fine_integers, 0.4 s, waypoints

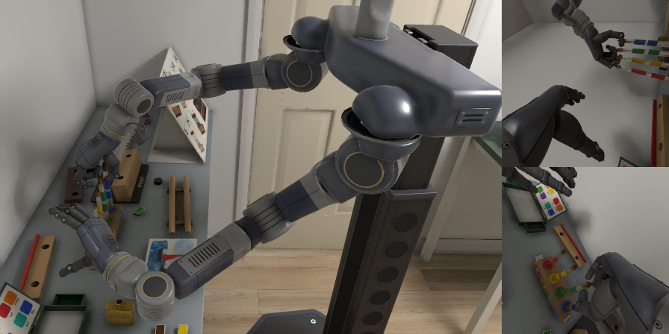R 593 -116 160, -1 -12 -99, 92 40 -6, 10, tips 18 29 106, 17 65 108, 6 43 74, -10 40 66, -21 39 60. L 632 103 179, 88 -32 -35, -3 69 -72, 96, tips 15 12 123, 21 -106 124, 4 -106 125, -13 -107 122, -28 -104 102. Base. Camera 410 777 788, -17 -82 -54, -98 16 7
59320,-11618,15972,16861,25817,-1649,1045,1787,2876,10601,1741,6520,10800,643,4323,7394,-988,4004,6575,-2115,3936,5950,63194,10314,17903,-5250,19403,-8022,9600,1503,1200,12308,2111,-10568,12423,398,-10622,12529,-1255,-10690,12155,-2815,-10438,10221,0,0,0

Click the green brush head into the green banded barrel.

59241,-11757,15347,16853,25817,-1600,1085,1785,2885,10642,1733,6513,10800,642,4369,7349,-992,4091,6574,-2071,3903,5916,63196,10243,17961,-5237,19404,-8014,9600,1501,1195,12309,2112,-10562,12425,398,-10616,12531,-1257,-10692,12153,-2816,-10435,10223,-12,-30,4
